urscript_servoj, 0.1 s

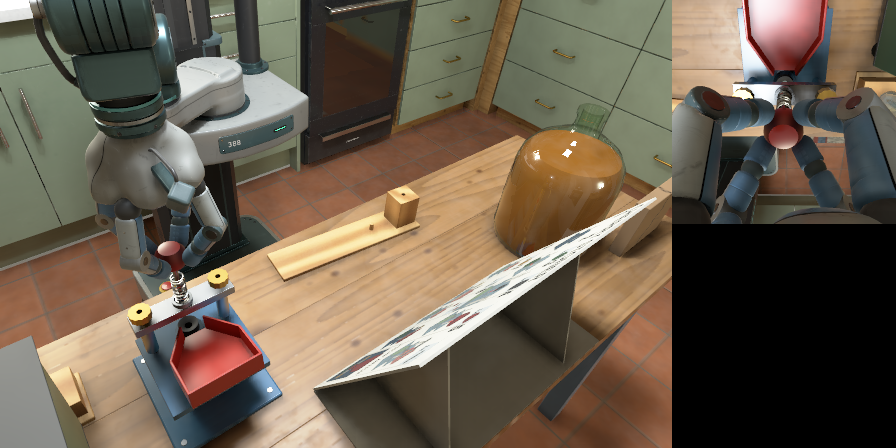R joints 65 -46 24 78 -3 77 120, 532 -287 973, 3 1 -100, -73 -69 -3, 29, tips 0 -24 156, 23 0 157, 0 24 157, -24 0 157. Torso joints 518. Base. Camera 930 -387 1354, -57 49 -66, 62 78 5
servoj([1.1332, -0.7952, 0.4266, 1.3605, -0.0542, 1.3363, 2.0977])
rq_move(209)
set_thumb([0.000, -0.024, 0.156])
set_index([0.023, 0.000, 0.157])
set_middle([0.000, 0.024, 0.157])
set_ring([-0.024, 0.000, 0.157])
set_torso([0.518])
set_base([0.000, 0.000, 0.0000])

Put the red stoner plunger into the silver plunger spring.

servoj([1.1350, -0.7976, 0.4279, 1.3661, -0.0511, 1.3285, 2.0953])
rq_move(234)
set_thumb([0.000, -0.019, 0.154])
set_index([0.011, 0.000, 0.152])
set_middle([0.000, 0.011, 0.152])
set_ring([-0.011, 0.000, 0.151])
set_base([0.000, 0.000, -0.0003])
